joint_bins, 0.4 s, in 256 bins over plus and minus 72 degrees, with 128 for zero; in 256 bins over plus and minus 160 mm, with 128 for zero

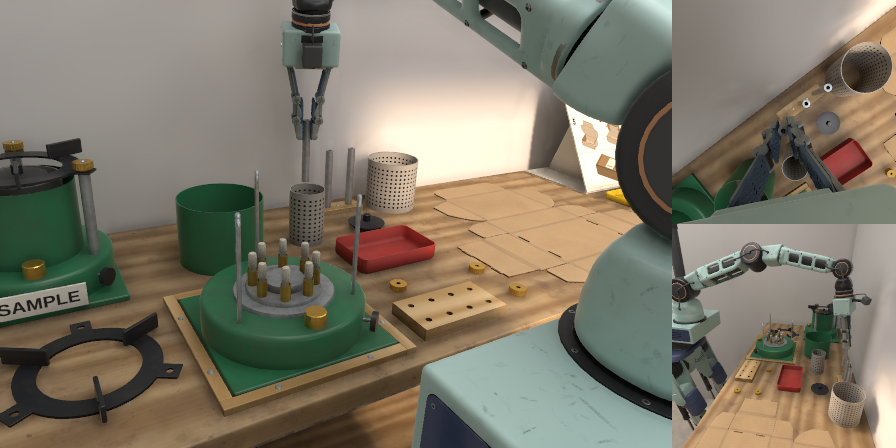R joints -5 62 -32 41 26 70 7, 760 -91 179, 19 -9 -98, -37 -93 1, 13. Torso joints 407. Base. Camera -112 361 398, 79 -48 -39, -50 -87 5

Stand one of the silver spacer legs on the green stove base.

106 101 120 171 126 116 127 0 129 128 128 128
